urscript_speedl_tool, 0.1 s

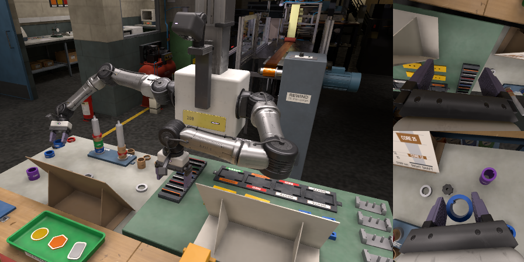R -731 692 1274, -2 71 -71, -100 0 3, 52. L -70 556 763, 0 100 0, -91 0 42, 94. Base. Camera 865, 1 44 90, 100 -2 0

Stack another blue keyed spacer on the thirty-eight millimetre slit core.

speedl(in_tool([0.087, -0.162, -0.095, 0.92, -0.01, -0.85]), a=5) # right
rq_move(141) # right
speedl(in_tool([0.000, 0.000, 0.000, 0.00, 0.00, 0.00]), a=5) # left
rq_move(0) # left
set_base([0.000, 0.000, 0.00])
